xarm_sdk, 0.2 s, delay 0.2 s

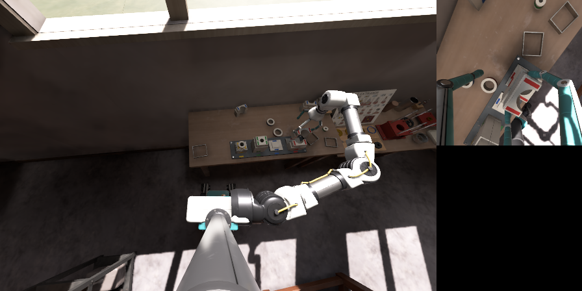R 520 -568 180, 0 -1 -100, -99 -13 0, 114, tips 0 -74 199, 53 25 201, -52 25 201. Base. Camera 44 -13 1062, 36 1 -93, 1 -100 -1
arm.set_servo_cartesian([520.3, -568.2, 180.3, 179.9, -0.5, -82.7])
arm.set_gripper_position(555)
arm.move_thumb(0.0, -73.5, 199.4)
arm.move_index(53.2, 25.3, 200.6)
arm.move_middle(-52.3, 25.3, 200.8)
base.move(0.0, 0.0, 0.0)

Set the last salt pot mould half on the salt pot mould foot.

arm.set_servo_cartesian([519.2, -572.0, 133.5, 179.7, -0.5, -83.8])
arm.set_gripper_position(482)
arm.move_thumb(0.0, -73.7, 199.4)
arm.move_index(32.0, 20.9, 199.6)
arm.move_middle(-31.6, 20.5, 200.4)
